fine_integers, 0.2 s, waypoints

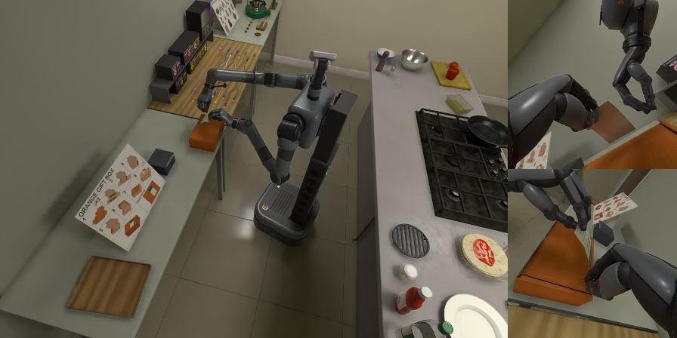R 660 114 981, -1 10 -99, -4 99 10, 0, tips 16 41 123, 24 52 125, 6 52 124, -13 52 121. L 569 182 1023, 87 28 -40, -38 -12 -92, 0, tips 17 -42 122, 24 -54 124, 6 -54 124, -13 -48 120. Base. Camera -223 1222 2161, 26 -57 -78, -87 -49 7
66006,11360,98134,593,-31330,-1604,0,1635,4097,12291,2392,5201,12454,560,5207,12383,-1300,5187,12097,56884,18182,102254,-16736,12228,-7951,0,1654,-4185,12238,2408,-5359,12430,560,-5431,12449,-1270,-4824,11986,0,0,0

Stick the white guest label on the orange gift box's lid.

65963,11415,98151,596,-31334,-1591,0,1692,4297,12156,2382,4906,12387,560,5200,12378,-1350,5235,12095,56882,17771,102159,-16854,12251,-7906,0,1854,-5288,11837,2314,-4543,12093,560,-4954,12260,-1300,-4801,11977,-3,0,1
